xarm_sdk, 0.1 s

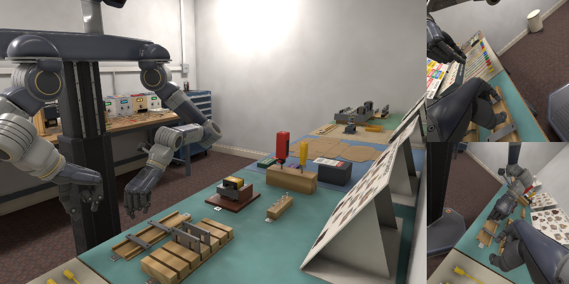R 332 -253 163, 0 4 -100, 0 100 4, 15, tips 15 26 124, 16 68 126, 6 44 74, -10 40 66, -21 39 59. L 295 -80 68, 0 -4 -100, 1 100 -4, 15, tips 15 -26 125, 15 -68 126, 6 -43 74, -10 -40 66, -21 -39 60. Base. Camera 934 -541 479, -59 77 -25, 79 61 -2
right.set_servo_cartesian([331.6, -253.4, 162.7, 177.5, 0.0, 179.8])
right.set_gripper_position(136)
right.move_thumb(15.1, 25.6, 124.2)
right.move_index(15.5, 68.0, 125.9)
right.move_middle(6.1, 43.9, 74.4)
right.move_ring(-9.6, 39.6, 66.2)
right.move_little(-21.2, 39.0, 59.5)
left.set_servo_cartesian([294.6, -80.5, 68.0, -177.6, -0.2, 179.6])
left.set_gripper_position(134)
left.move_thumb(15.0, -25.7, 124.5)
left.move_index(15.4, -68.1, 125.6)
left.move_middle(6.3, -43.4, 74.1)
left.move_ring(-9.9, -40.3, 66.4)
left.move_little(-21.4, -39.1, 59.8)
base.move(0.0, 0.0, 0.0)

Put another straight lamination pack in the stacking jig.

right.set_servo_cartesian([331.8, -253.6, 162.8, 177.5, 0.0, 179.8])
right.set_gripper_position(134)
right.move_thumb(15.3, 25.7, 124.5)
right.move_index(15.3, 67.7, 125.8)
right.move_middle(5.9, 43.7, 75.0)
right.move_ring(-9.7, 39.7, 66.2)
right.move_little(-21.3, 38.6, 60.1)
left.set_servo_cartesian([294.9, -75.7, 65.8, -177.6, -0.1, 179.6])
left.set_gripper_position(129)
left.move_thumb(15.1, -26.1, 124.9)
left.move_index(15.2, -67.8, 125.6)
left.move_middle(6.2, -43.5, 74.1)
left.move_ring(-10.0, -40.7, 66.4)
left.move_little(-20.3, -39.1, 59.6)
base.move(0.1, 0.0, 0.0)
